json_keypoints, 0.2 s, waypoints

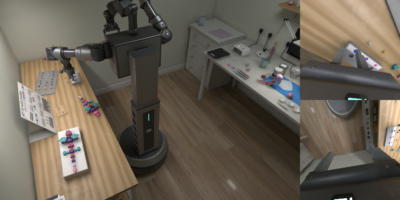R 456 34 417, 0 0 -100, 0 100 0, 110. L 515 458 75, -1 0 -100, 93 37 -1, 37. Base. Camera -1262 539 1299, 66 -33 -68, -45 -89 0
{"right": {"points": [455.5, 34.3, 536.9, 455.5, -30.8, 417.0, 455.6, 99.2, 416.8]}, "left": {"points": [516.0, 458.4, 194.6, 542.1, 468.5, 74.5, 488.7, 447.4, 74.8]}, "base": [0.0, 0.0, 0.000]}

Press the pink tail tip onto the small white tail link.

{"right": {"points": [455.5, 34.0, 536.9, 455.5, -31.0, 416.9, 455.5, 99.0, 416.9]}, "left": {"points": [566.0, 461.6, 187.1, 594.3, 463.5, 67.0, 537.1, 459.3, 67.2]}, "base": [0.2, 0.0, 0.000]}
